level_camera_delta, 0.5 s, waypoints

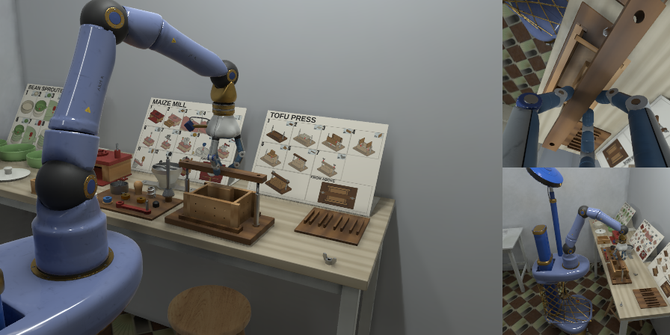R -65 346 1122, 0 100 0, 44 0 90, 31, tips 0 -28 146, 16 13 144, -17 13 144. Base. Camera 1363, 1 29 96, 100 -4 0

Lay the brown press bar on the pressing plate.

R500505500500500500486t500511496i497493498m504494498
